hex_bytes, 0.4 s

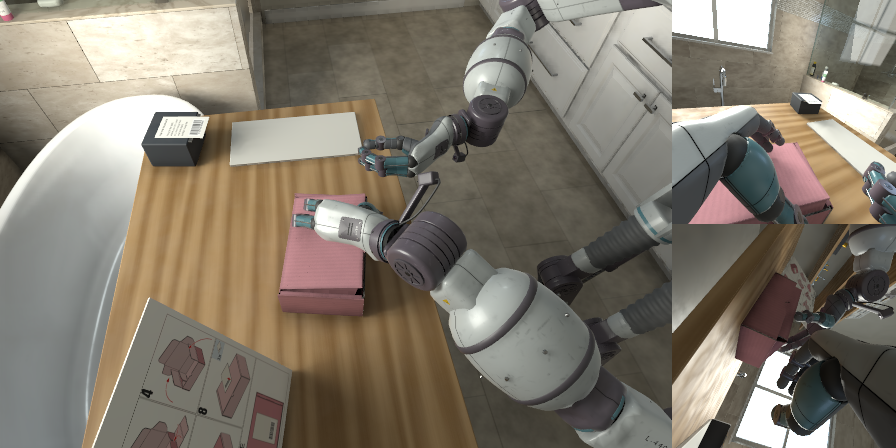R 59 609 636, -96 10 26, -27 -12 -95, 24, tips 21 36 153, 30 80 155, 6 80 155. L -1 612 475, -1 74 68, 99 9 -8, 109, tips 21 6 153, 30 -122 155, 3 -124 155. Base. Camera 723, -2 81 59, 100 2 0

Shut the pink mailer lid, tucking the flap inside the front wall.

73D702B3B8D8986B20CBD800800800800800800800800800864A2F6AD80080080017280080080080080080081E8047F8800800800
